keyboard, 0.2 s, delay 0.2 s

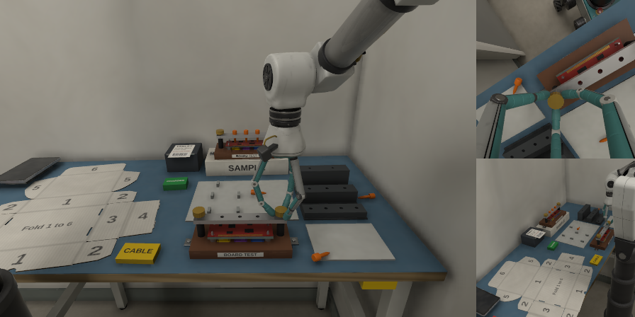R 83 353 494, 0 100 0, -44 0 90, 22, tips 0 -17 199, 16 9 199, -15 9 199. Base. Camera 435, -2 41 91, 100 4 0

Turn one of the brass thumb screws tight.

> x13 thumb 0 -11 3 index 16 7 5 middle -12 9 5
